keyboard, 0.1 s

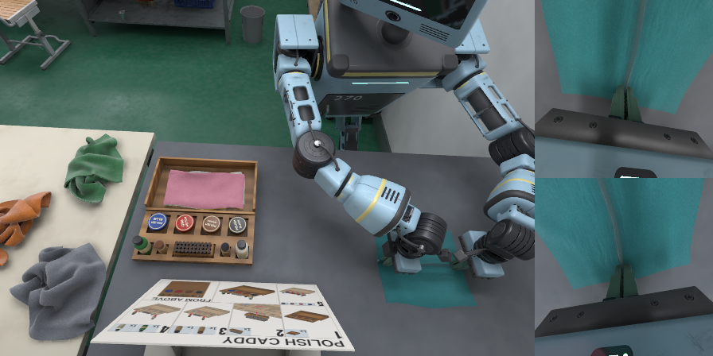R 378 756 218, 0 100 -1, -6 -1 -100, 2. L 579 756 208, 1 100 -1, 5 1 100, 2. Base. Camera 770, 4 84 54, 100 -4 0

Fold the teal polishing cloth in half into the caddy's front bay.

R> f1 x2 L> x2
